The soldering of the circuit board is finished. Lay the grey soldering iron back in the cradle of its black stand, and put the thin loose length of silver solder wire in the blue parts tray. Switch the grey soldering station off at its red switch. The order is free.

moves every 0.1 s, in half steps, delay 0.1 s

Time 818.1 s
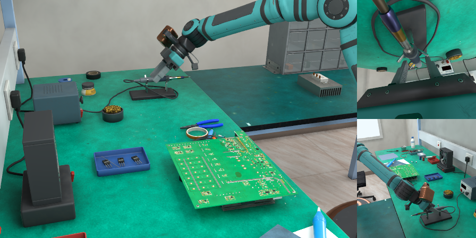C525 R481625616432571483524500403045

R522430504500500500521
R534410506
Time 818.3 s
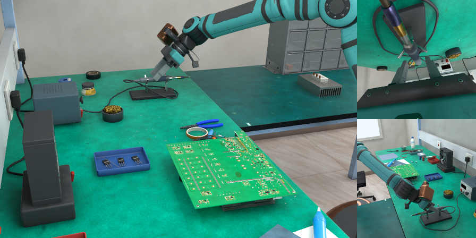C525 R483620616432571483524500403055

R545402511500500500540
R553402512
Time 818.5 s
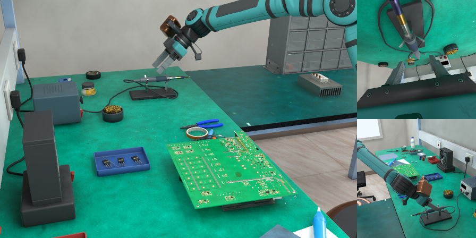C525 R485614617432571483524500403076

R553412512500500500524
R547424511
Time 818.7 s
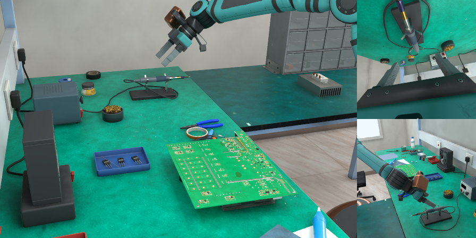C525 R491604618432571483524500403110

R533448508
hold
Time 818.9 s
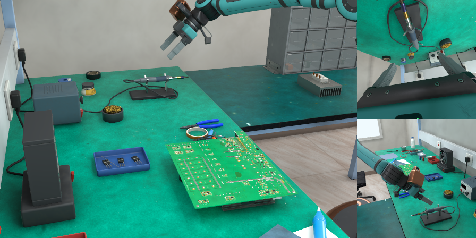C525 R494599619432571483524500403110

hold
R503496499
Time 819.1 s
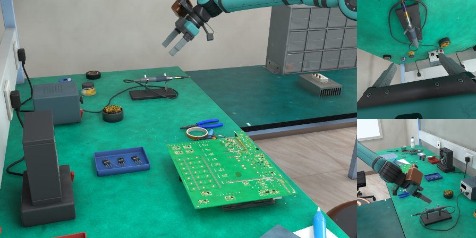C525 R495598619432572483524500403110

hold
hold
